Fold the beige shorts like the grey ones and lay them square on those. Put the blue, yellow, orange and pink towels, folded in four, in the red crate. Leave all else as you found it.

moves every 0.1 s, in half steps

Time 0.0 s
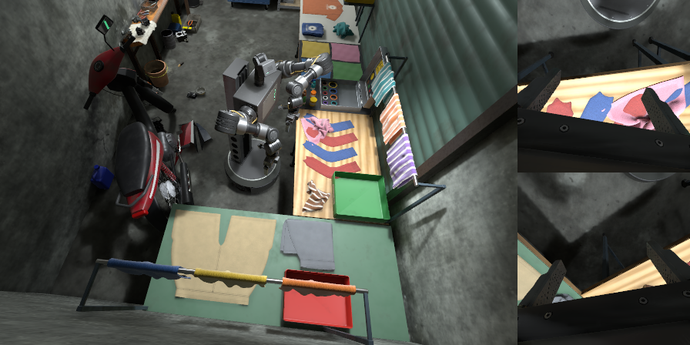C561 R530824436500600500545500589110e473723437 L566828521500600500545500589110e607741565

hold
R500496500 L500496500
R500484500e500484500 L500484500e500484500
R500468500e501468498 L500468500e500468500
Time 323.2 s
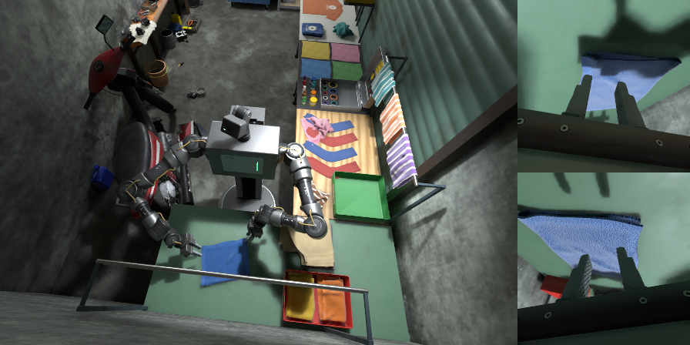C561 R432851315554583483480532593035e355778371 L498851334461585465517469406032e576771327

R527502507490478507500 L500502483496516492500
R532504511486472512500 L500504476494520491500
R535502510483470513500 L500502473495522489500
R536504511483468513500 L502504474495524489500
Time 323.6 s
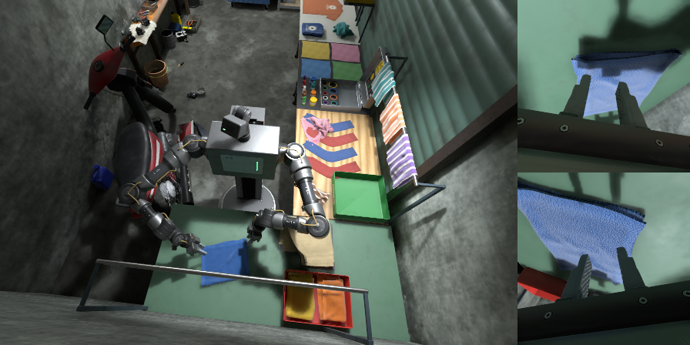C561 R439852317551585485461538584035e359776367 L498852329461586467502465406035e579772328

R535504510483468513503 L500502476495524489500
R533502512483468513500 L500504476494522491500
R535502513483468513500 L500502473493522490500
R535504510483468513504 L502504474494522488500
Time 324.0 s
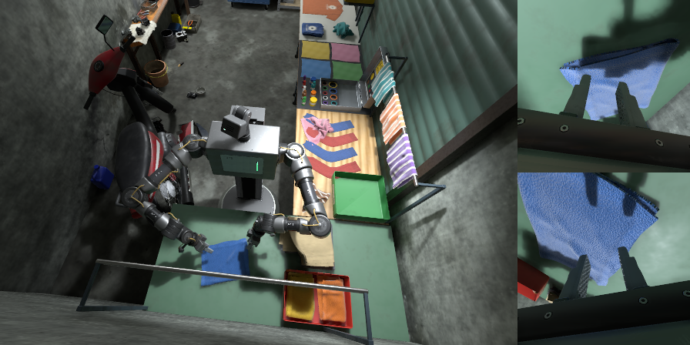C561 R446853319546587486440543568038e364775362 L498853324463588470484462409035e581771328

R536504511483468513500 L499502474495524489500e496488499
R535504510483468513500 L499504474495522489500e496486495
R535502510483468513500 L500502473494522491500
R536502511483468513503 L502502474494522491503
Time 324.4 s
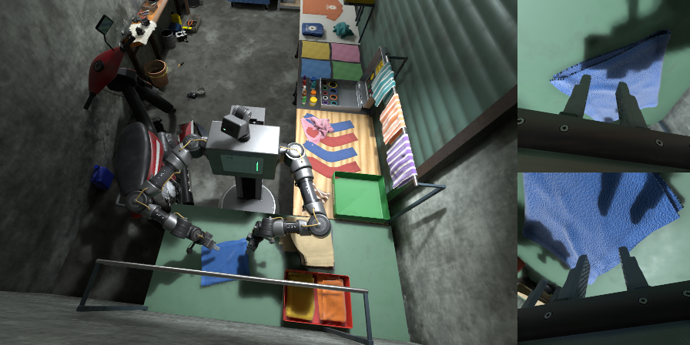C561 R452854321542589485425544549040e370774356 L498853319465590473468461413035e580769328

R536504511483470513500 L502504474494524488500
R535504510483470513500e540486472 L500504476494524488500
R535502510483468513500e542488473 L499502474495522489500
R535502510483468513500e540490475 L502502474495522489500
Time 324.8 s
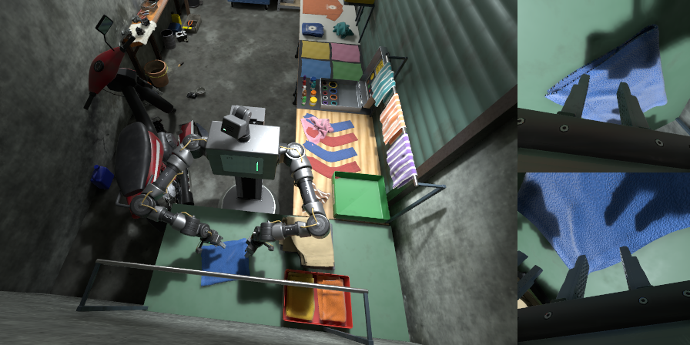C561 R460854324537591483411540522043e378772351 L498854313468591475450461423038e578768327

R537502510483468513500 L502502474494522491500
R535504510482468514503 L502504474493524490500
R535502510483468513500 L502502474494522488500
R535502510483468513504 L502504474495522489500
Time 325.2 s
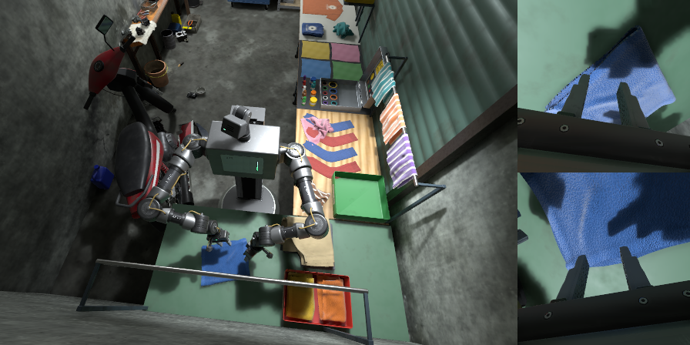C561 R468855326533592480405532496045e387771346 L498855308471593477435463434038e575766327

R534502508483468513500 L499504474495522489500
R536502509483470513500 L499502474495522489500
R537502510483470513500 L500502473493522490500
R535502510483468513503 L502502474493522490500
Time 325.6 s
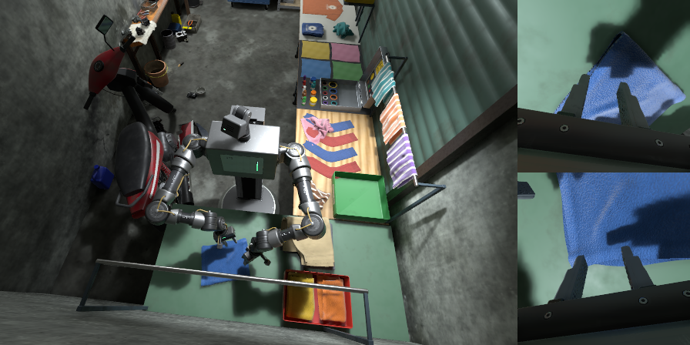C561 R475856328529593476407522472047e397770342 L498855302474594478422466447038e571764326

R535502510483468513500 L502504474495522489500
R535502510485468514500 L502502474495524489503
R536504509485470514500 L502502474495524489500
R536502509483470513500e555490488 L500502473493522490500
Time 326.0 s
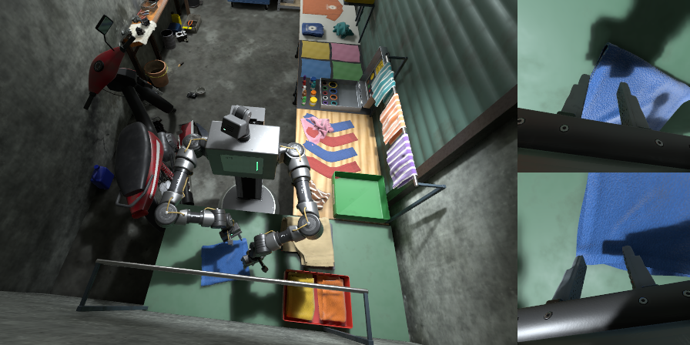C561 R482856330526592471414509449050e408769339 L499856297478595478412471462041e568763325

R537502510483468513500e554488490 L500504473493522490500e473488500
R536500509483468513503 L500502473495522489500
R536502509483468513500 L500500473495522489500
R535502510483470513504 L500502476495522489500
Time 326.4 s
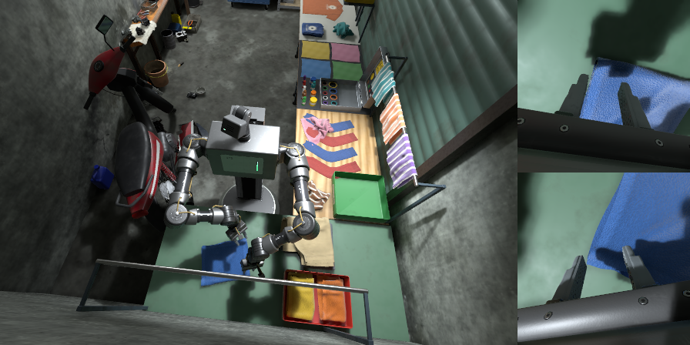C561 R489856331525591467426496433050e419767337 L499857292481596478406476476041e562761325

R529502508487474511500 L501502478494518491500
R521502505490482507500 L500504483496514495500
R510510503495490504500 L500512493
R504522501 L501522498498502499500
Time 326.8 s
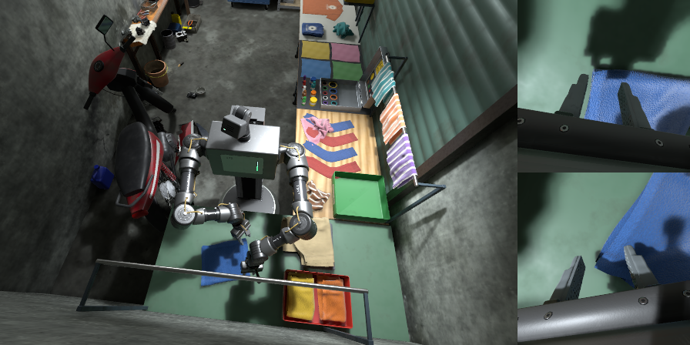C561 R494858333525589463439485422054e426767337 L499858287483596478403480488041e559761325

R500534500 L500532500
R499538502 L499538502
R500534500 L499536502
R500526500 L500526500
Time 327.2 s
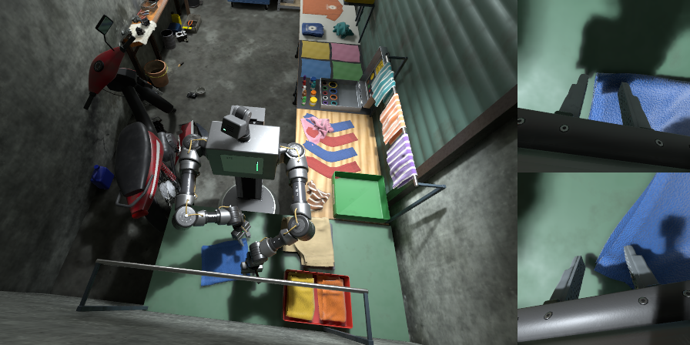C561 R494865333525590463439485422054e426774337 L499865288484596477403481488041e558766325

R500520500 L500520500
R500514500 L500514500
R500508500 L500508500
R500506500 L500504500
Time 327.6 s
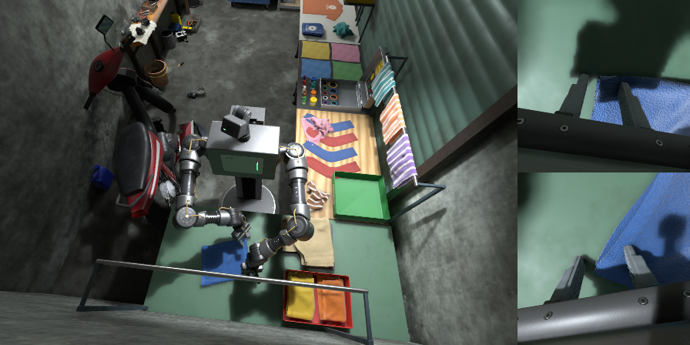C561 R495867333525590463439485422054e425776338 L499868287484596477403481489041e558768325

hold
hold
R497506498498500503492 L497504500500500503495
R495506494495500504484 L496504499500500507490
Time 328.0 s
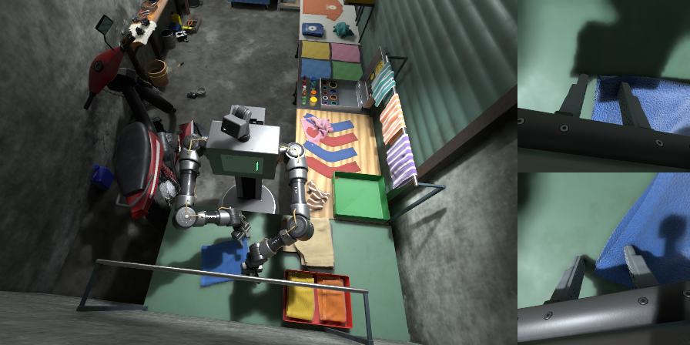C561 R494867333525589463439485422054e425776338 L499868287484596477403481489042e558768325

R493506492492500507500 L493504500500500510500
R491506489491500509475 L494502498500500510495
R488508486487500511500 L491504499501500513500
R486510482485502514466 L492504497498500516495
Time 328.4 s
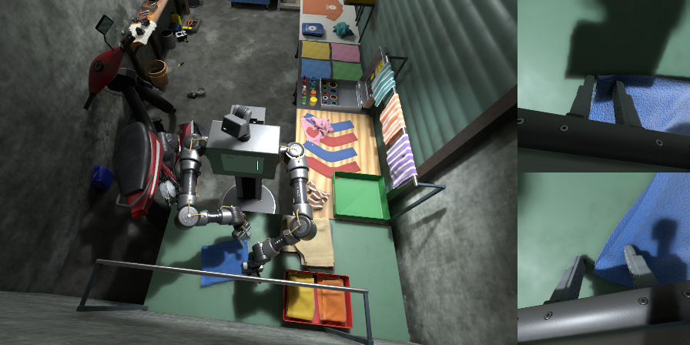C561 R494867333523588459440479423047e428776338 L498868288477594476404474488027e562770325

R486510482480502517500 L490504497497500518500
R485508479476502520490 L492504494499500519496
R492508484475500521495 L491506496499500522500
R490510483474500523500 L495506494496500522497
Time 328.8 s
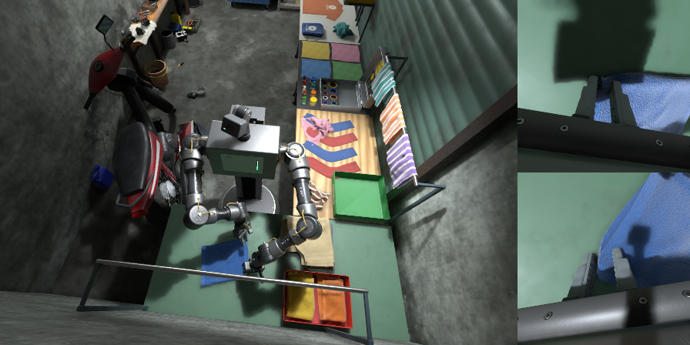C561 R493867331514584448442465426024e441775339 L497868288467591475408463489018e570773326

R491512481479500519500 L494508495497500520500
R496510485486500509497 L493508492499500519500e530514507
R495510484492502504492 L493508492499500512492e516510505
hold
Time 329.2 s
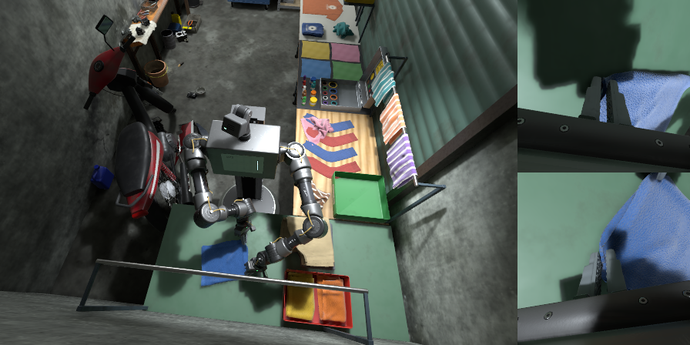C561 R492867330506579438446451432008e451776341 L496868288454585474414451490008e576776327

R497508490499500502497
hold
R499506494499500502503
R499506494500500500495
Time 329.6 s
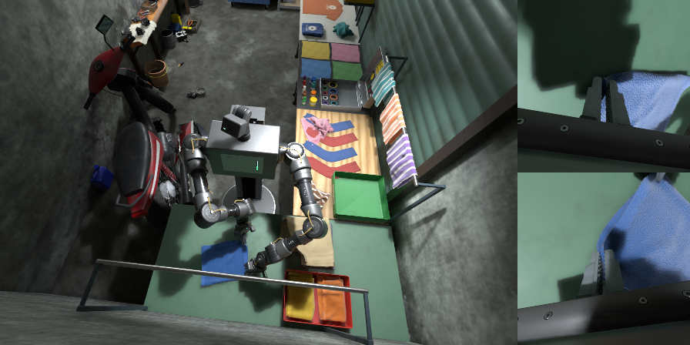C561 R492867330505578438447450432005e451776341 L496868288454585473414450490008e576776328

L498504496
hold
hold
hold
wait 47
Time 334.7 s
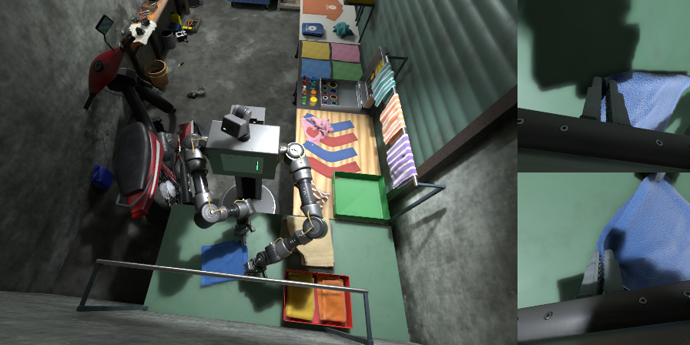C561 R492867330505578438447450432005e451776341 L496868287454585473414450490008e576776328

R500492497501504496500e500488497 L500492497
R498478496504510491500e501464498 L497478498
R494462498506516485500e496442495 L494460495498500499500
R488448499507518483500e481436491 L488448496497500498500
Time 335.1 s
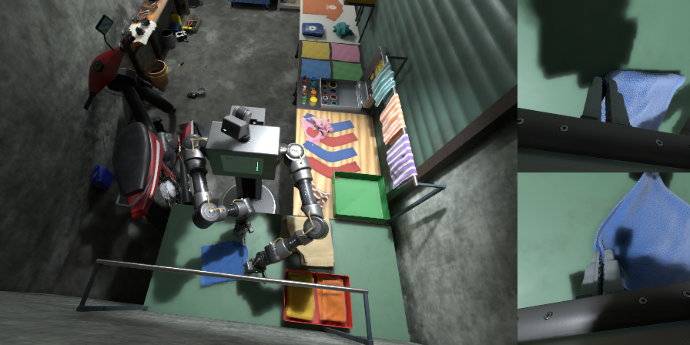C561 R491862329507580440438456435004e451770340 L495862286454585473414450490007e576773327

R483444500509520481500e474434491 L482444497498500496500
R477448498509522481500e471430496 L476446495498502496500
R471452496509522481500e456438495 L471452492498500496500
R465454494509520481500e438452494 L466456492498500496500
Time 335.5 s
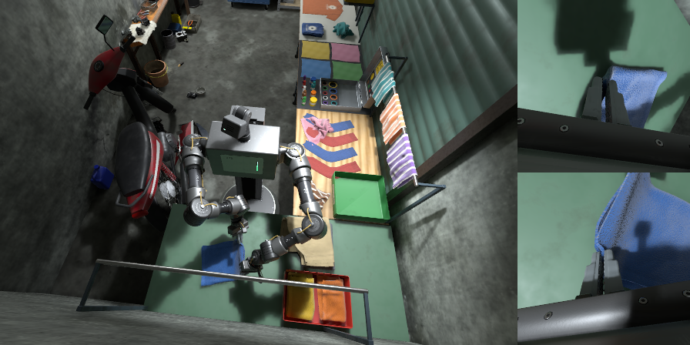C561 R486851328509582444424469443004e444756339 L490852285457585472412453491007e573765326

R459460495510520480500 L459460492497500498500
R455466494508520479500 L456466493498500496500
R450470494507522480500 L451468492498500496500
R449476495509522481500 L450472491497500498500
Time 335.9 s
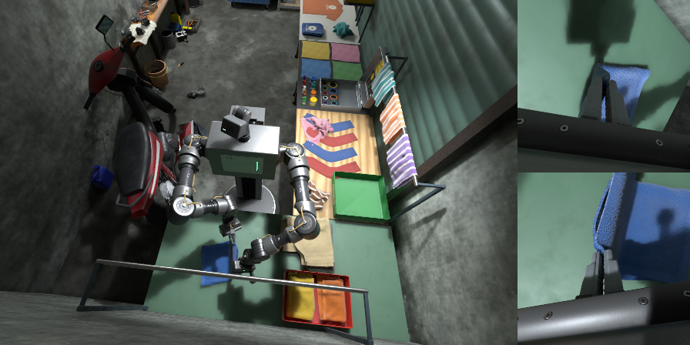C561 R476844327512584447413483454004e428750338 L480844284459586470411455492007e564760325

R448480494509522481500 L447478491497500498500
R449484492509518481500 L450484491497500498500
R466490495505512489500 L468490494
R486496499 L487496498498500499500
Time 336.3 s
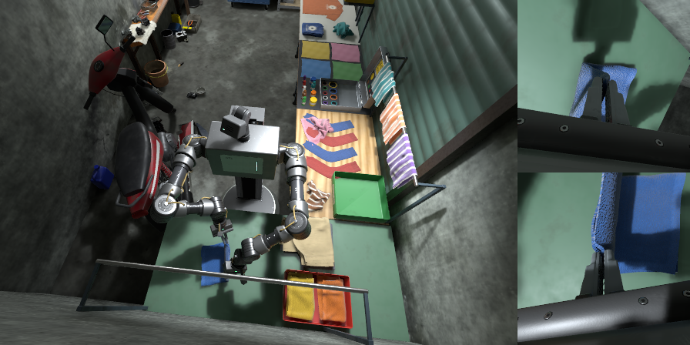C561 R467841326515585449407495464004e410749340 L471841282460586469411456493007e554759325

hold
R504500501500500500500
hold
hold
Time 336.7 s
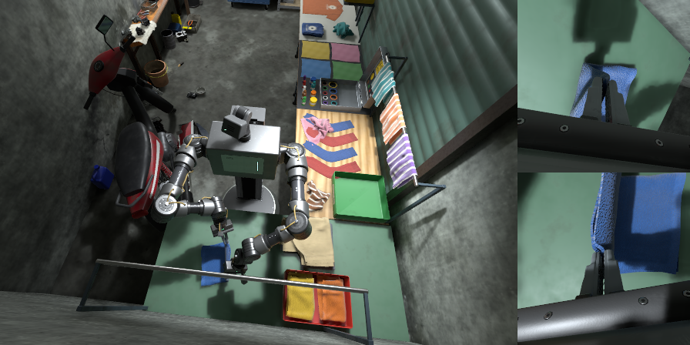C561 R468841326515585449407494464004e410749340 L472841282460586469411456493007e554759325

hold
hold
R502500501
R499500502
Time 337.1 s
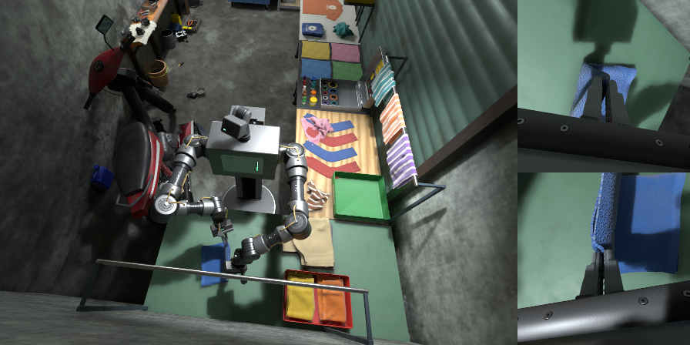C561 R468841326515585449407495464004e410749340 L472841282460586469411456493007e554759325

hold
hold
hold
hold
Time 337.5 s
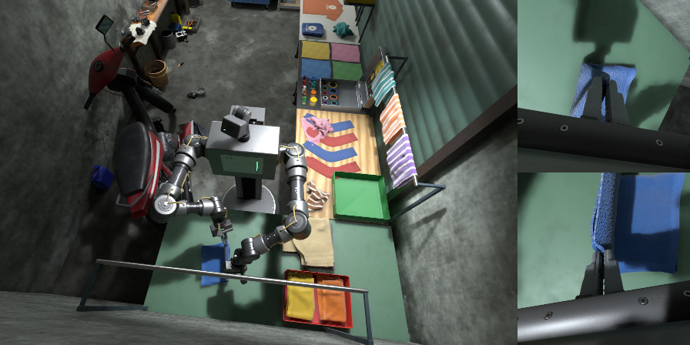C561 R467841326515585449407495464004e410749340 L472842282460586469411456493007e554759325

R480500497503508492500 L478500496498500499500
R455502494507518483500 L454502491498500496500
R439506492510522480500e396518528 L440506491
R436512493510522480500e396526533 L437510491496500495500
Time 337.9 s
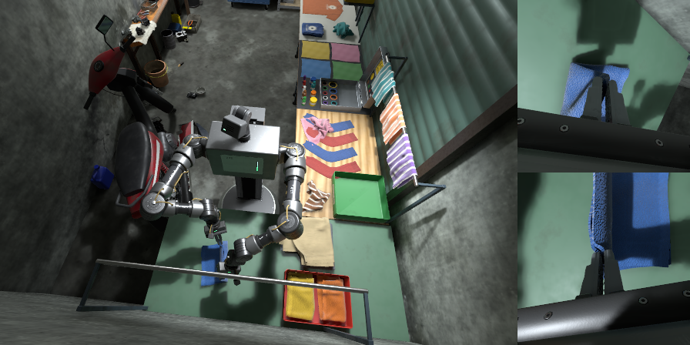C561 R458842324518585451403506475004e396752343 L463842281461587468410457494007e545760326

R443514493510522480500e400530539 L445514490
R452516495508522479500e405538542 L453516490497502498500
R455524494508522479500e414542544 L455522490497500498500
R455534494508522479500 L454530491495500496500
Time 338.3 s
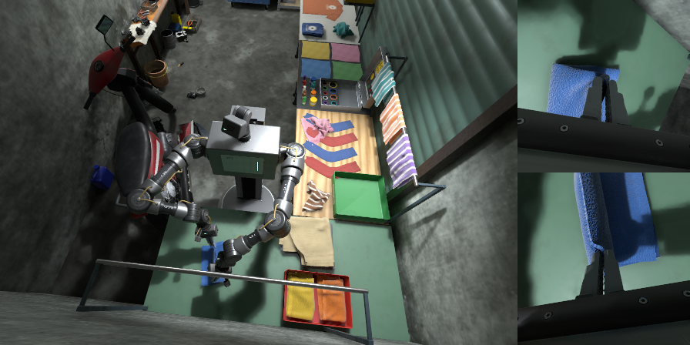C561 R448846323523585453403521491004e377759351 L453847279463587467409459495007e531763328

R456542495511522478500 L459538492495500496500
R465546497511522478500 L466544492495500496500
R475548497509524477500 L476548492495500496500
R484550498509524477500 L482550494
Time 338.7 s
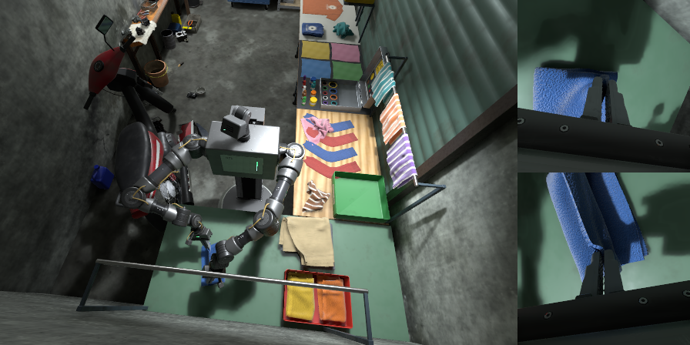C561 R441856322529584454407536509004e365770361 L446856277465587465408462496007e520771332

R488546499509520481500 L489544495497500498500
R494534501505514486500 L495532496
R500518500503508492500 L498518499498500499500
hold
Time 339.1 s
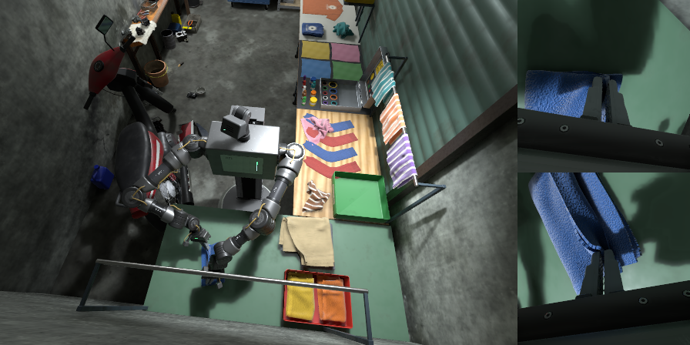C561 R440862321532583454412544519004e361778365 L445862277466587464407463497007e516777335

hold
R502502501
hold
hold
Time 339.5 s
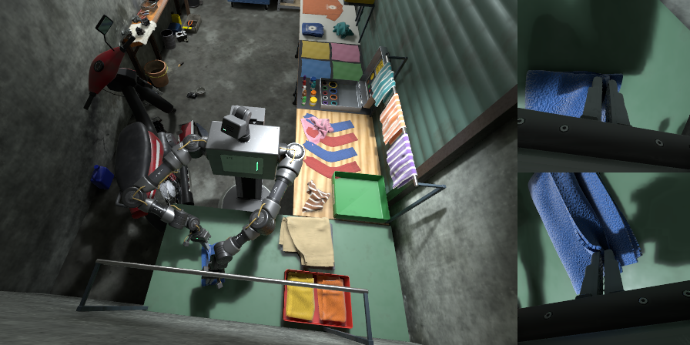C561 R440862321532583455412543519004e361778365 L445862277466587464407463497007e516777335

R497500500 L497500498
R493500500 L492500497
R486502499 L485502497
R481502499500500500510 L482502497
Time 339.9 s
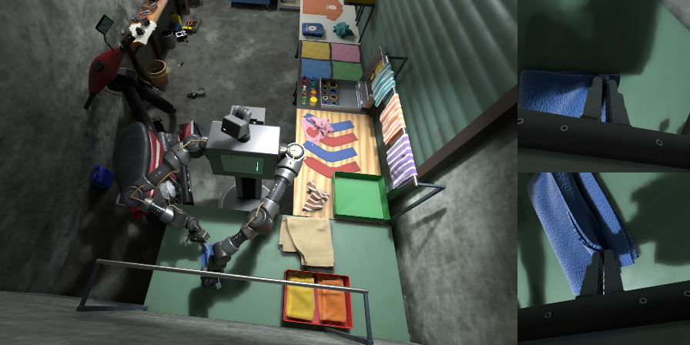C561 R438862321531583455412543518004e360778366 L443862277466587464407463497007e513778336

R484502498500500500504 L484500498
R488500499500500500509 L488500499500500500507
R494498498 L491500499
R494498498500500500511 L493500500500500500514
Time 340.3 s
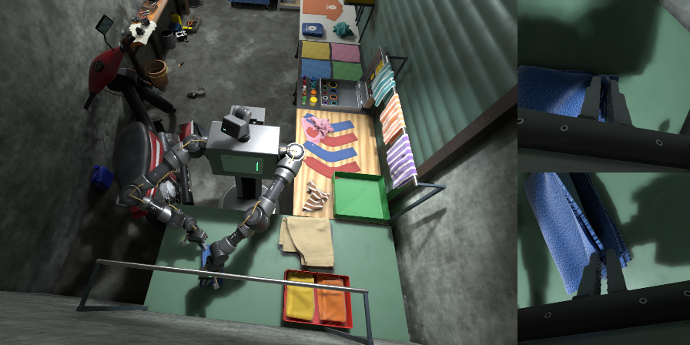C561 R436862321532583455412543518016e358778368 L441862276466587464407463497018e509779339

R493498500 L493500500
R493498500500500500504 L492498501500500500504
R491494499e496486502 L490494500499500504500
R490490497500500500504e494488505 L491490499500500507503
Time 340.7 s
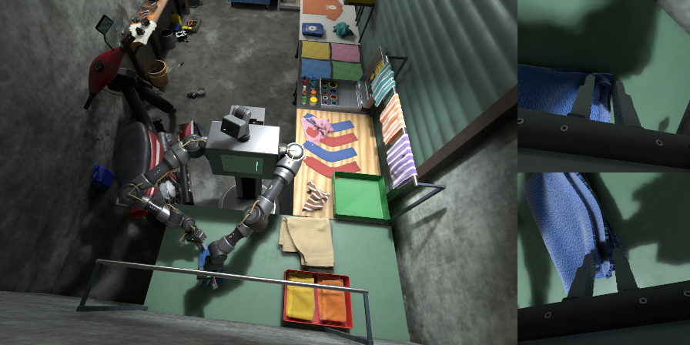C561 R434861321532583455412543518028e357777369 L439861276465586464408461497028e507780340

R491484499e492488507 L492484497499500509500
R493478502e494482505 L493476500499500509503
R496464502 L496464502
R501454506500500500503 L501454506499500504500
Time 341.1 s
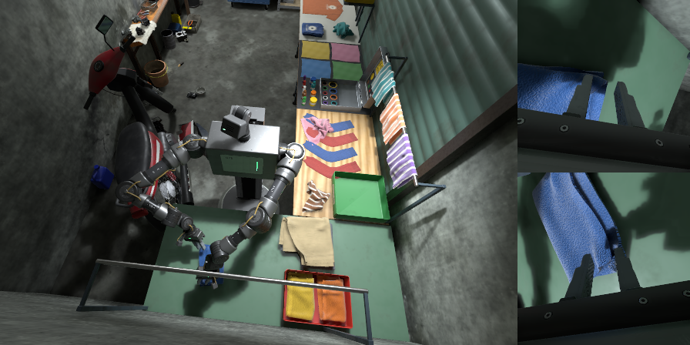C561 R432856321532583455412544518032e355773370 L437855276461584463410457497031e511776337

R504456508 L504456508
R505464506 L505464506
R503478502 L503480502
R502492501
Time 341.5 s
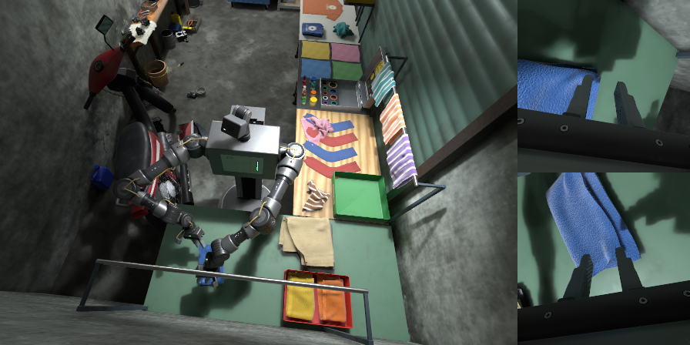C561 R433849322532583455412543518031e355768370 L438849277460584463410456497031e516771334

L499500502
hold
hold
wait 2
R503500500 L502500501
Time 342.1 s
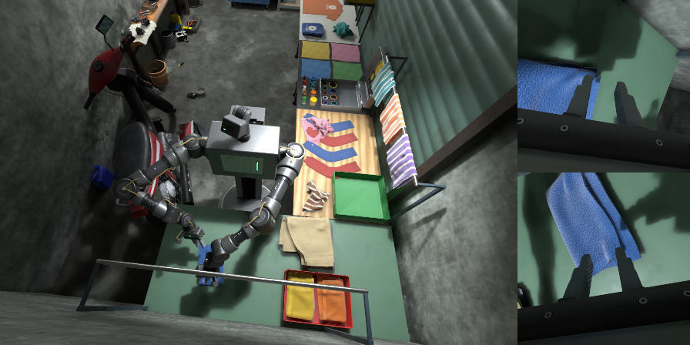C561 R433850322532583455412543518031e355768370 L438849277460584463410456497031e516771334

hold
hold
hold
R494494501502504497500 L502500507503494500503
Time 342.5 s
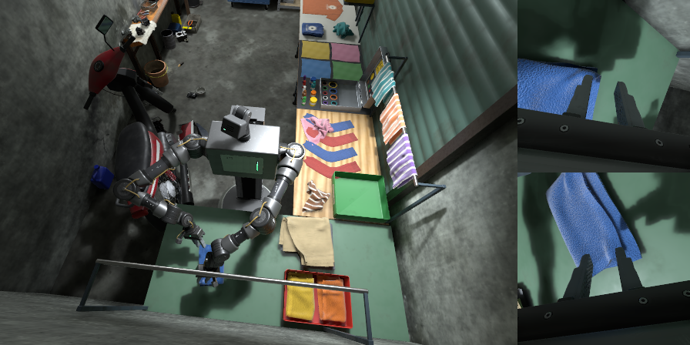C561 R434850322532583455412543518031e355768370 L438849277460584463410456497031e516770334

R487488501505510494503 L503500517506486502505
R478482499505516489500 L503502527510476503500e502492501
R474480501508520486500 L505504534514470505503
R472476502509524484500 L506504536514468505500
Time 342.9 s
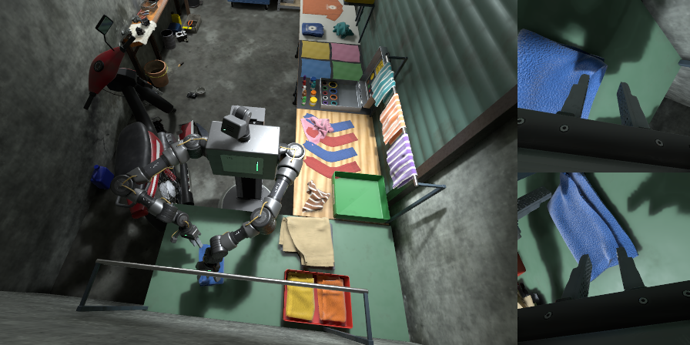C561 R429846322533583455419550531034e352767374 L439850283464586463414455478039e516770334

R470474500509524484500 L506502536514466505503
R471476499509524487500 L506504536515466503500
R471478499509522487500 L505504538515466503503
R471476499509522484503 L505506538515468503500
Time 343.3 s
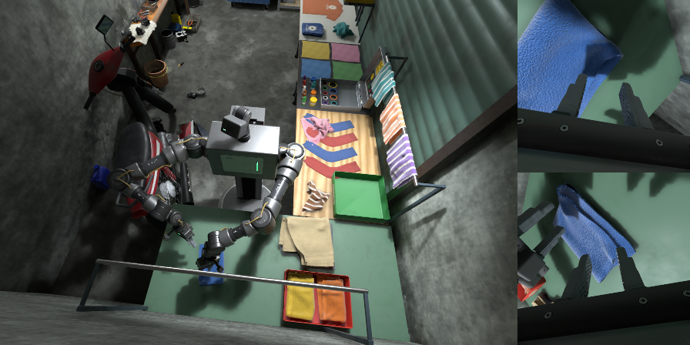C561 R424842322534582455429554545034e347764380 L440851290470588464422456456045e516771334

R470476500509524484500 L505504538515468506503
R472476502509524484500 L505504538515466506500
R473476500508522486500e486484527 L507504537515466503500
R471476499508522486500 L506506539515466503500
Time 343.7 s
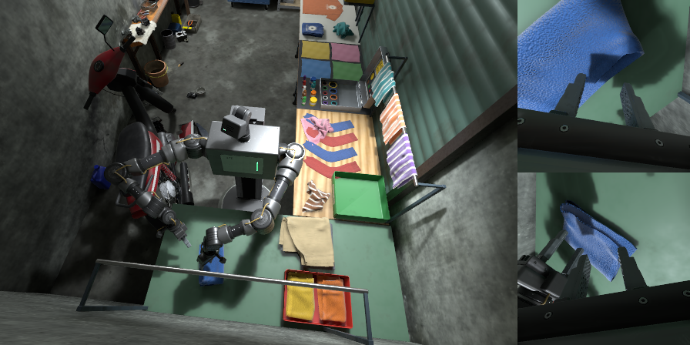C561 R417836322536581454446558561037e343762387 L441852299476591467439459432048e516773334

R471476499509524484500 L503504540514468505505
R470478500511524485500 L505504538514468505500
R470476500511522485504 L505504538515466503503
R473474500508522486500 L505504538515466503500
